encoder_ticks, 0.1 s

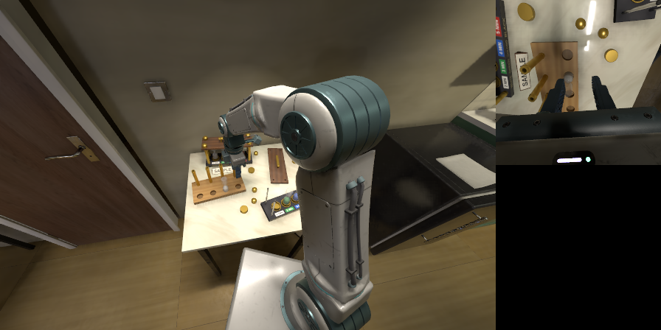R joints -39 21 2 106 -1 54 97, 417 309 173, -1 -1 -100, -83 -56 1, 40. Torso joints 503. Base. Head 13 48. Camera 0 167 693, 65 15 -74, 22 -98 0
1599,2287,2067,3251,2039,2660,3156,40,503,0,0,2048,2191,2593

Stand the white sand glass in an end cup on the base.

1566,2342,2073,3200,2035,2653,3195,40,503,0,0,2048,2191,2593
